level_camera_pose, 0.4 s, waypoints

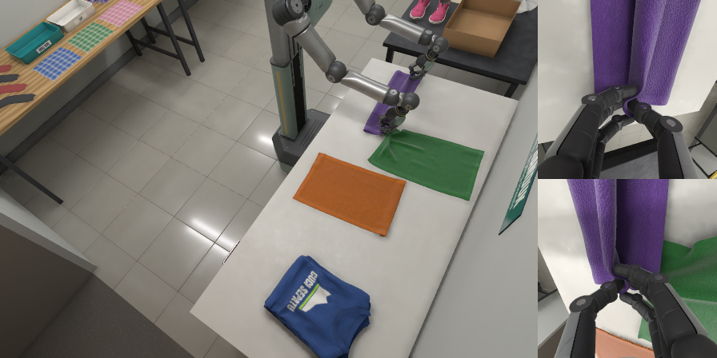R 385 1415 1146, -31 93 20, 79 37 -48, 3, tips 0 -13 145, 23 -8 142, 0 7 148, -23 -7 143. L 604 1429 1501, -30 93 19, -80 -36 48, 1, tips 0 9 144, 23 3 143, 0 -10 148, -23 6 141. Base. Camera 2266, -12 84 53, 99 14 0
R596854536469593520579537452003t500500500i500500500m500500500r500500500 L651857625470593519420464548001t500500500i500500500m500500500r500500500 B500500500

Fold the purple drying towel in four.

R596855536469593520579537451000t500522488i500496498m500482492r500496498 L651858625468593520420462548000t500480488i500506497m500519492r500501499 B499500500
